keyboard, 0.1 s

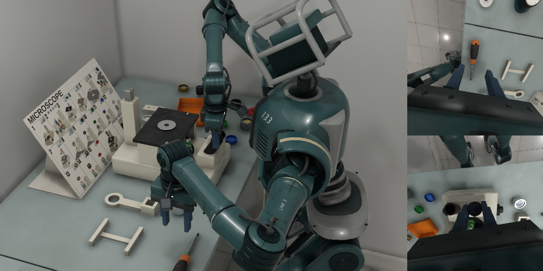R 28 996 1426, 3 100 8, -20 9 -98, 28. L -80 984 1054, -1 100 0, -92 0 40, 48. Base. Camera 1161, -1 56 83, 100 1 0

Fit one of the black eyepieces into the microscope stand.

R> z10
